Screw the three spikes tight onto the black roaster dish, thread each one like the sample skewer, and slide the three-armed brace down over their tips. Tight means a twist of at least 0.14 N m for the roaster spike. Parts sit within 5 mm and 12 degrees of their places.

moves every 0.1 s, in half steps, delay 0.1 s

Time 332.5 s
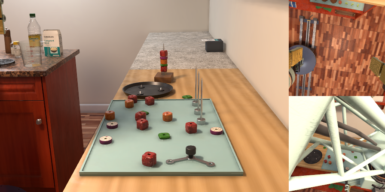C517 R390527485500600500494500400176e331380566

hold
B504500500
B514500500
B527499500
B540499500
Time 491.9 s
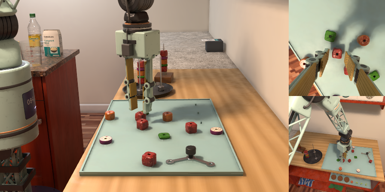C517 R494589519500600500579500439046e436409556

R500524500
R500510500
hold
R500500500500500500481
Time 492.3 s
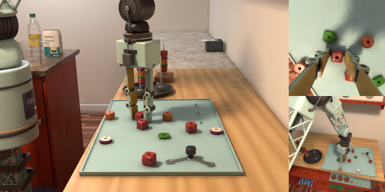C517 R494595519500600500579500439046e439412554

hold
hold
hold
hold
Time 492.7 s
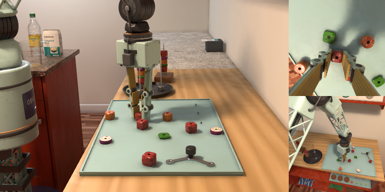C517 R494595519500600500579500439029e439412554

hold
R501474502500496500497
R501446506500492500497
R507424530500486500500
R514424556500482500500
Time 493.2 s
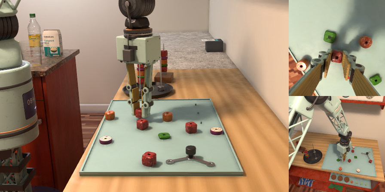C517 R494590520500600500581500441029e436409556

R518432581501482502500
R521444593501482502500
R523454599501482502500
R524456600503482501500
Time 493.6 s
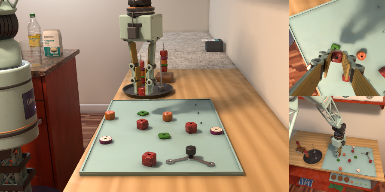C517 R497576535500600499588499452029e431400570

R524456600503482501500
R524456600503482501500
R525456602503482501500
R524456600505482502500
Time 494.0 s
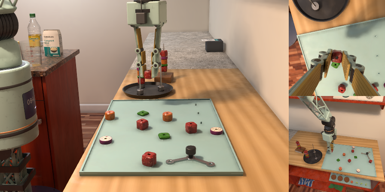C517 R502567556500600498593499464029e428394584

R524460600505482502500
R525462602504482500500
R524466605504482500500
R525474607504482500500
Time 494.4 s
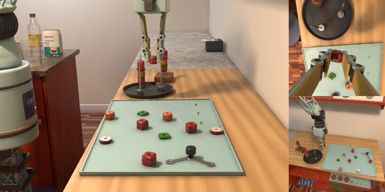C517 R507558577500600498597499477029e426390597

R527488606503482501500
R524496605503482501500
R521502586504486500500
R515502562504490500500
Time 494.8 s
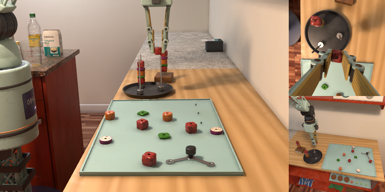C517 R513554599500600498599500490029e426389608

R508502532
R504504512504498500500
hold
hold
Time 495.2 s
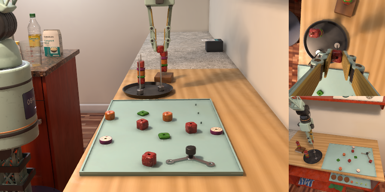C517 R515554607500600498600500494029e428390612

R499514498
R501528497502500499500
R502540499
R500544500
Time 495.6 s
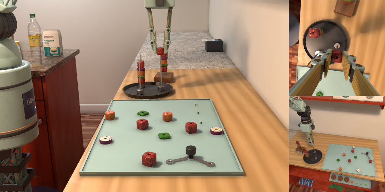C517 R515557607500600500600500494029e430391611

R500558500
R500576500
R500586500
R500586500
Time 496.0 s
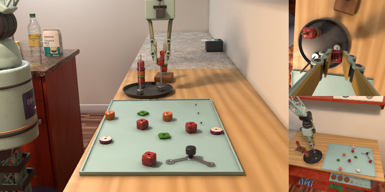C517 R515570607499600500600501495029e438396611

R500580500
R500570500
R498550501
R500532500499500498517
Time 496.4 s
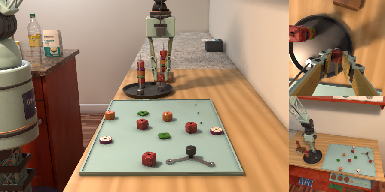C517 R515587607499600500600501494029e448405610

R500514500
R500504500
hold
hold
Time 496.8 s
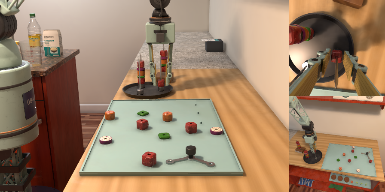C517 R515591607500600500600500494044e451407610

hold
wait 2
R500476500500502500503
R500448500500504500500
R500418500500510500500
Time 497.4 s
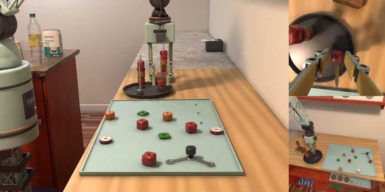C517 R515590607500600500600500494047e450406610

R500404500500516500500
R500394500501520502500
R496396493501520502500
R493424465499524503500
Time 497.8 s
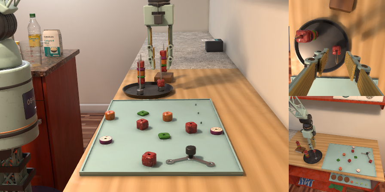C517 R515570607501600500599499484049e437396611

R483454434499528503500
R478496412501526502500
R476524404501524502500
R475540402499522503500
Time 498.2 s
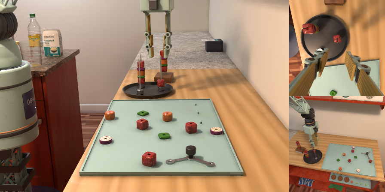C517 R512559596501600500594499466049e429391605

R475542402498520501500
R472542401498520501500
R474542401496520502500
R475542402496520502500
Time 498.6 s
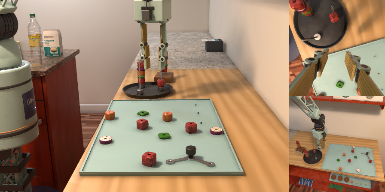C517 R506568575500600502588500452049e432394593

R474540405496520500500
R475542402496520500500
R475542402496520500500
R475540402496520500500
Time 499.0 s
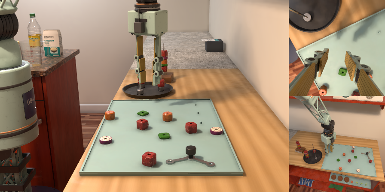C517 R501576555500600502580501440049e434398580

R475540407496518500500
R480532425496516500500
R485524447496512500500
R493510474
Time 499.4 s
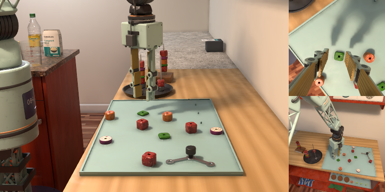C517 R496584536500600502571501430049e435404567

R497504490
hold
hold
R499522503
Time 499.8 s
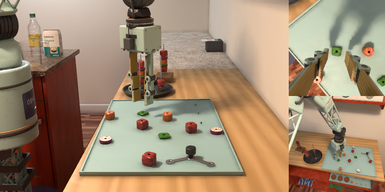C517 R495586533500600500570500428049e436405565

R499544503
R500556500
R500546500
R500526500
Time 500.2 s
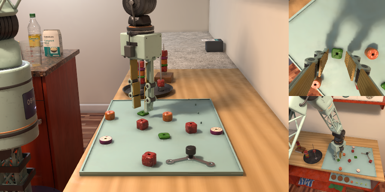C517 R495593533499600500570500428049e440409563

R500510500
hold
R500500500500500500481
hold
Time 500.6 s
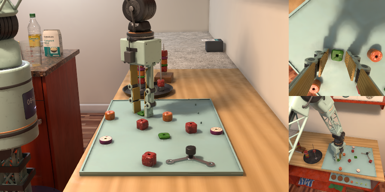C517 R495596533500600500570500428049e442411562

hold
hold
hold
hold
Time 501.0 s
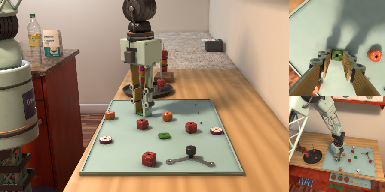C517 R495596533499600500570500428032e442411562

hold
R500500500500500500496
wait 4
R502476504500494500500
R504450512500488500500
R509430538500482500500
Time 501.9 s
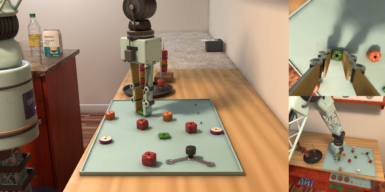C517 R496594533500600500572500430032e441410563

R516428564500478500500
R521430582501476502500
R521432586501476502500
R523436585503476501500
